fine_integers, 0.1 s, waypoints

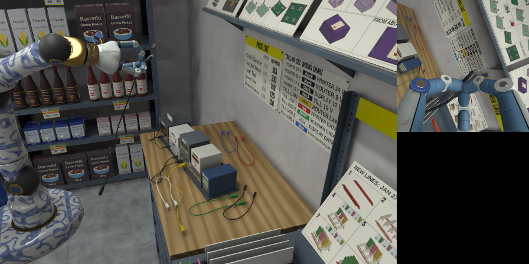R 490 -187 1540, 94 17 -30, 31 -82 48, 1, tips 0 -8 134, 5 3 131, -8 7 134. Base. Camera 239 -1099 1790, 38 80 -46, 90 -43 -2
49002,-18682,154048,22352,8272,17129,57,0,-840,13409,489,347,13127,-805,668,13430,0,0,0

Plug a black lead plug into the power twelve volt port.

49184,-18600,154086,22351,8374,17134,7,0,60,12795,-216,-154,12611,197,-133,12525,45,-52,2
